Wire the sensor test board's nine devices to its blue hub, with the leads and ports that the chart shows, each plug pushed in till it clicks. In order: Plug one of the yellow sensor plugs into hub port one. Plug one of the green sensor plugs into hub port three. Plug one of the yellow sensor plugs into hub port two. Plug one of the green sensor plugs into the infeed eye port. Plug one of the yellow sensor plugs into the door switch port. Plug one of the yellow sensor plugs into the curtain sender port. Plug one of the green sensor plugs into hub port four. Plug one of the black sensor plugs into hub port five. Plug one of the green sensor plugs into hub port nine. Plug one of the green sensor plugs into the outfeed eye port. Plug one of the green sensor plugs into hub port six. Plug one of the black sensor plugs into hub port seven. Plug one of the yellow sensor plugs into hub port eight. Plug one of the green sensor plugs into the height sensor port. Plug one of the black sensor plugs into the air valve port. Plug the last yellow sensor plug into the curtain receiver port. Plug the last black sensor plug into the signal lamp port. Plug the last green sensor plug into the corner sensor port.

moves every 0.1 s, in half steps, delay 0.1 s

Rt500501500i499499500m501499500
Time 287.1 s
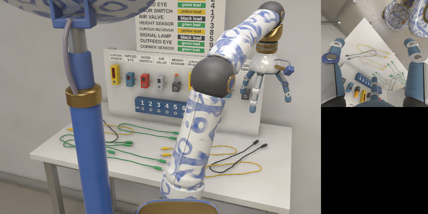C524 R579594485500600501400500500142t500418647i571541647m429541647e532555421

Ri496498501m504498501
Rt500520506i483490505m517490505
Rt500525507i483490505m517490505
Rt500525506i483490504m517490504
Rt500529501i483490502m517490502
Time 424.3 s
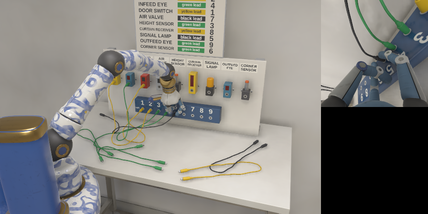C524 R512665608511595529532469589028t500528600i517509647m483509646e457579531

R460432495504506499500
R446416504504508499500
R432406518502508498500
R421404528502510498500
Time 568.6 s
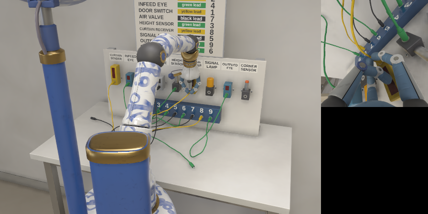C524 R532635604504595530513470594016t500527600i509495640m494490638e494568513

R497500483
R497498485
hold
hold
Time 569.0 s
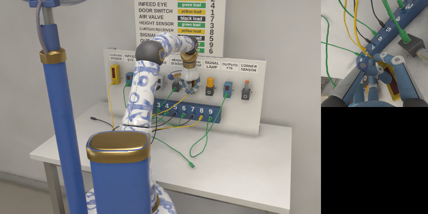C524 R532635602504595531513469594012t500527600i508502642m493497641e493566510

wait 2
Ri507504499m492504500
Rt500501501m493504499
Ri507504499
Rt500501502i509505501m490507502
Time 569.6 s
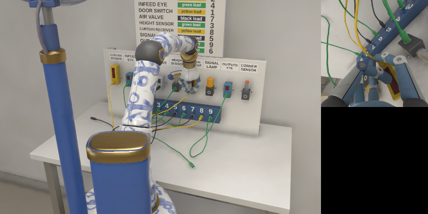C524 R531635602504595531513469594017t500527600i511505641m490500640e493566510

Ri506504504m493507505
Rt500500499i501502504m498506505
Rt500499498
Ri498500502m502502502
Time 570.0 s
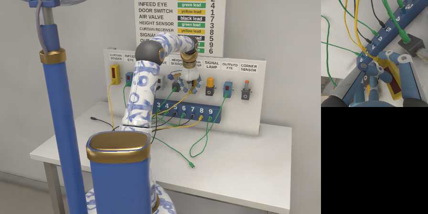C524 R531635602504595531513469594030t500528602i518509644m481507644e493566510

hold
hold
R499496496t500500501i500500501
R498490489t500501501
R494482480t500501502
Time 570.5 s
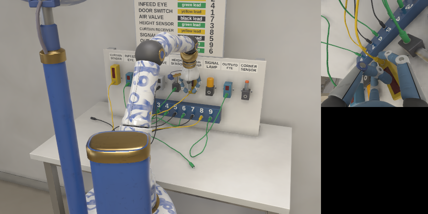C524 R531634602504595531513469594028t500527600i517509646m483509646e493565510

R491476474t500501502
R488470467
R488472465
R489478470
